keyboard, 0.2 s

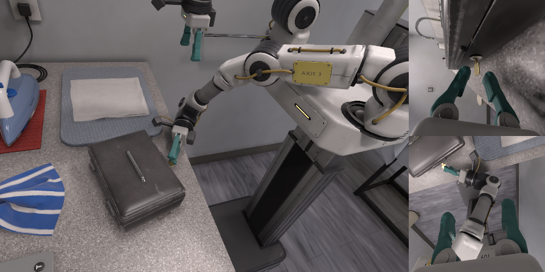R 12 259 597, 0 100 0, -36 0 93, 72. L 6 545 478, -18 29 -94, 13 95 27, 20. Camera 584, 12 67 73, 98 -18 0

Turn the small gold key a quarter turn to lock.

L> d5 r27 w26 z19
